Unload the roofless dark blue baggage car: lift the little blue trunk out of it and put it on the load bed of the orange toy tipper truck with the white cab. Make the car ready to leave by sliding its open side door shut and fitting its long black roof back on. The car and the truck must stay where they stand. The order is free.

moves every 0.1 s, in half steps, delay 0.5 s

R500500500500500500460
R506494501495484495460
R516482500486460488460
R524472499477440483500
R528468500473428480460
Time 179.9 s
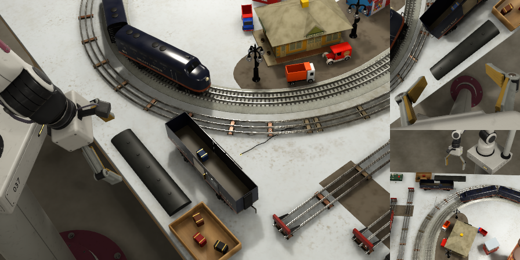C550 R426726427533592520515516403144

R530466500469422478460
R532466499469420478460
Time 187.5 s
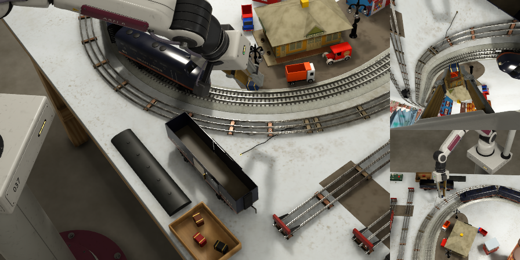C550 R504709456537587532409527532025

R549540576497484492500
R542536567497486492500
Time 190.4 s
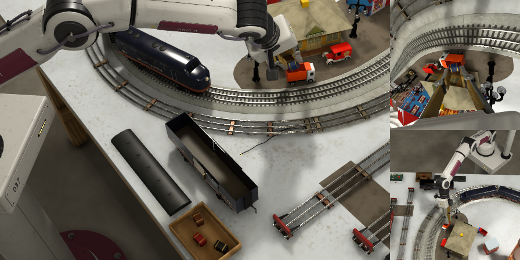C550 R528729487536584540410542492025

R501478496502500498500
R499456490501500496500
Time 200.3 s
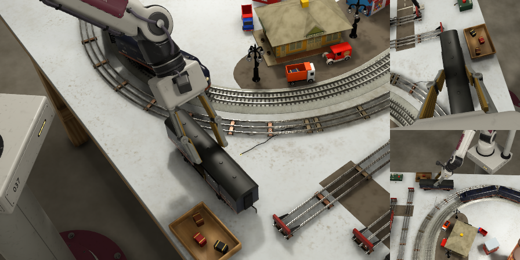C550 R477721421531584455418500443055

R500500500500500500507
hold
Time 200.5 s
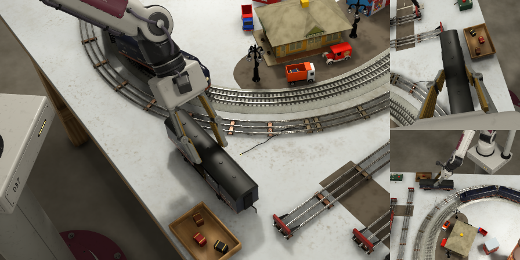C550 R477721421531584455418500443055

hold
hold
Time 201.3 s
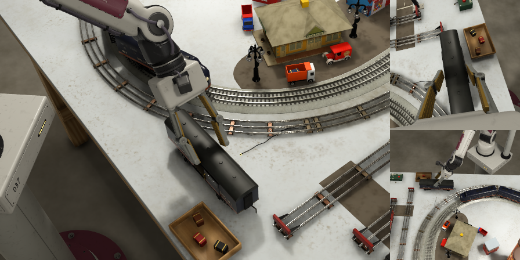C550 R477721420531584455418500443063

R491464495527472476500
R486474490533464465500
R482484490532462457500
R481490493527466460500
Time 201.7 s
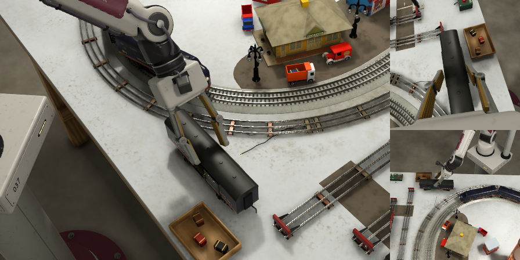C550 R477721420530584455418500443063

R484494498520476469500
R490496497513484478500
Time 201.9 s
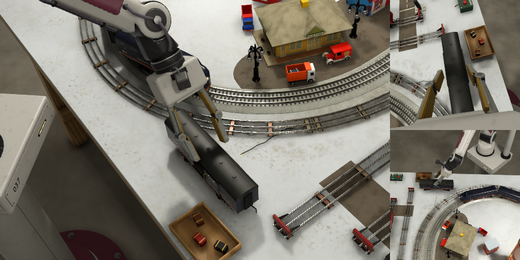C550 R477718421533584457419502442063

R495496491506492483500
R496500486502496486500
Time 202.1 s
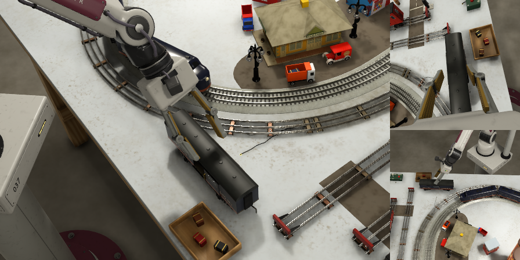C550 R476716420543585469425514435063

R496500488500496488500
R495502495502496488500
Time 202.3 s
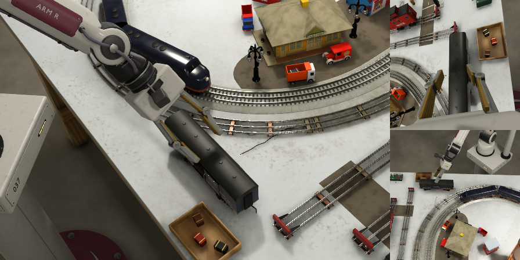C550 R475715419555581480434528430063

R496502499502494488500
R496502499502494488500
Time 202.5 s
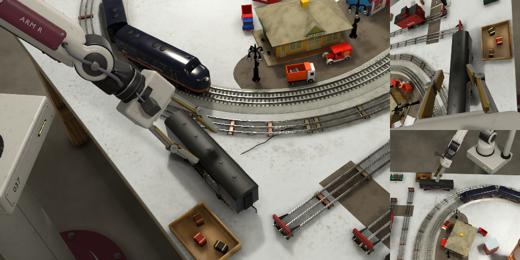C550 R474714419562577487440536428063

R494502499505494489500
R492506497503492481500
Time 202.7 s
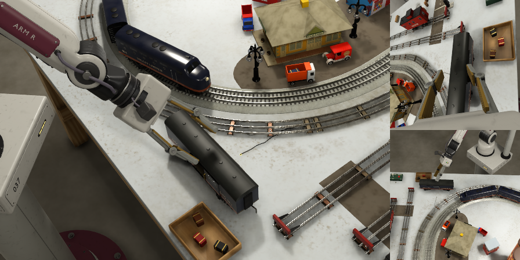C550 R473714418565575489443539427063

R489510493504490471500
R486514490501490462500
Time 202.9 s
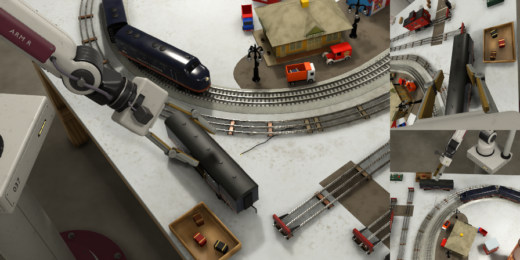C550 R473714417568573490445541427063

R488518490498490456500
R490520489494492454500
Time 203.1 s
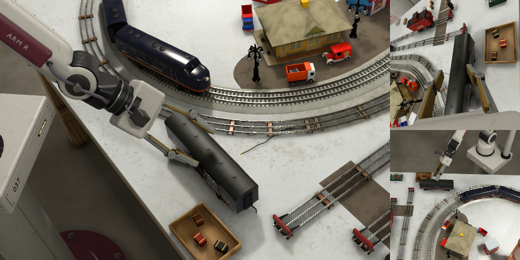C550 R473714417571570491448543426063

R495524491487494453500
R497524492481498454500
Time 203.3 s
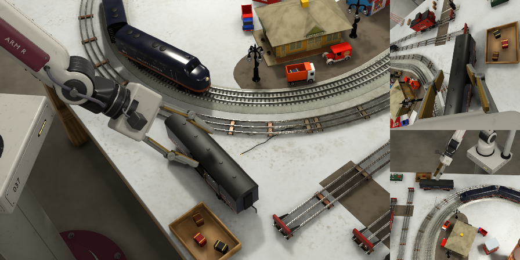C550 R472715417573568493451546426063

R499520494482500462500
hold
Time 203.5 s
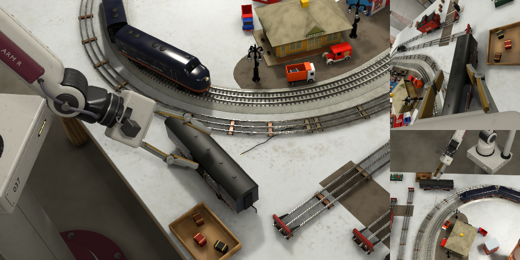C550 R471716417580560496458551425063

R500504498494500487500
hold
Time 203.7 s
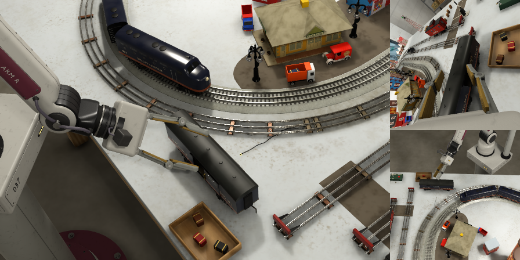C550 R471717416586550498467554423063

hold
hold
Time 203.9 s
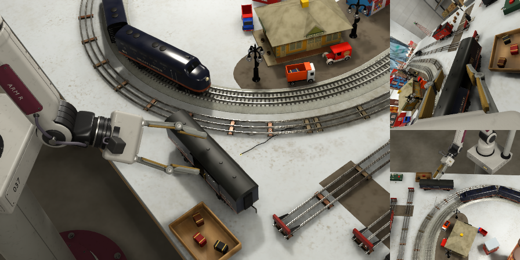C550 R470719415592539497474555420063

R502502500
R512512498
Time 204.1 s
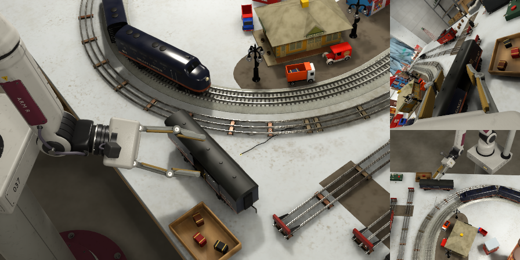C550 R470721415595531495479553418063

R522520497
R522524499502500502500
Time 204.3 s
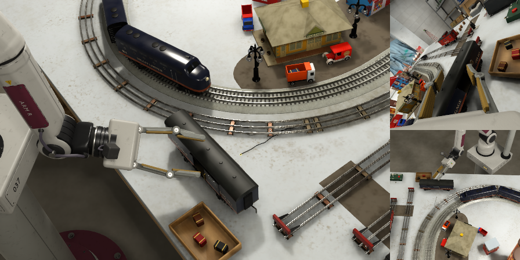C550 R470721415596529495480553418063

R514522500505500505500
R506518501512500510500
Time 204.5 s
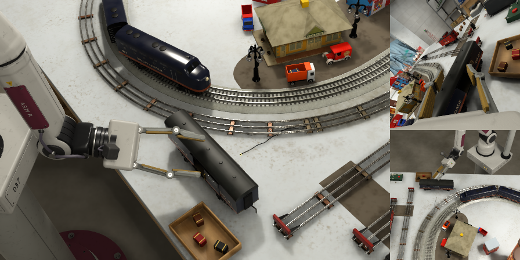C550 R470721415596528495480553417063

R502512502520500515500
R500512502529500522500
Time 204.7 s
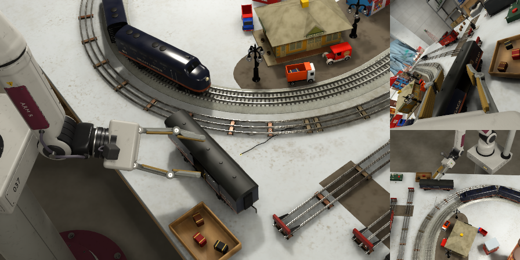C550 R470721415596528495480553418063

R498512502536500527500
R498512502541500531500
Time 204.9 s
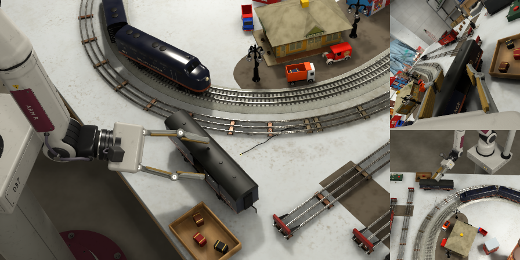C550 R473723415596528495480553418063

R496512503543500532500
R496510501543500532500
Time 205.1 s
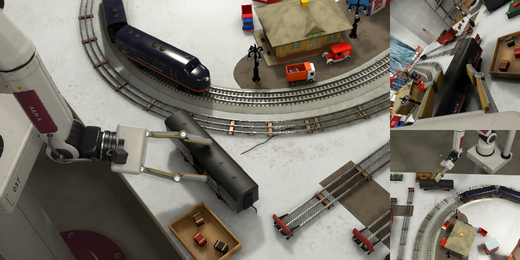C550 R473724415595530496479555419063

R496510501541500533500
R496510501541502533500
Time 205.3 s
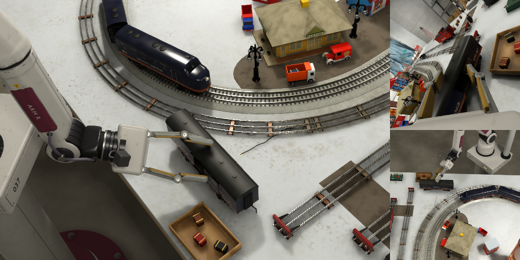C550 R474725415594535498477559423063

R496510501541502531500
R496508501541502531500
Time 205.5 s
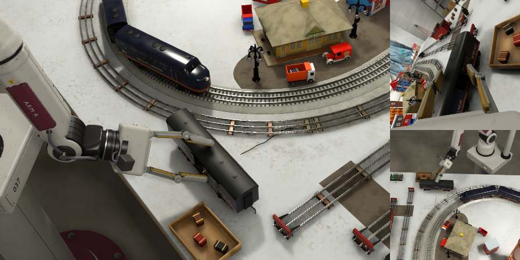C550 R474725415591541503472566430063

R496508501541500531500
R496508501539500531500
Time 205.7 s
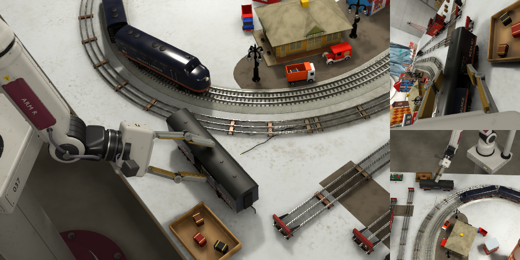C550 R473726416587548509467571438063

R496506501538500529500
R496504503534500527500
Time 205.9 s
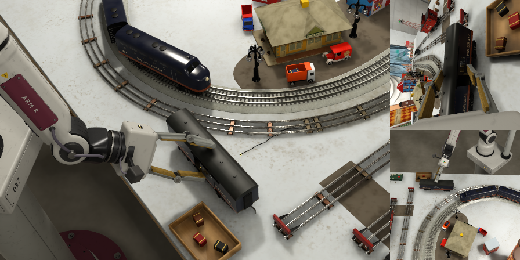C550 R473726416583554515461575446063

R496502501532502526500
R496500503527500522500
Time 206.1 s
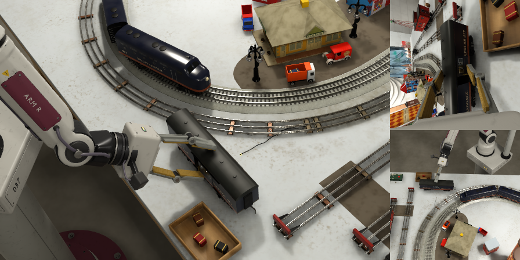C550 R473727416579558521455577455063

R496500501523500519500
R496502501518500516500
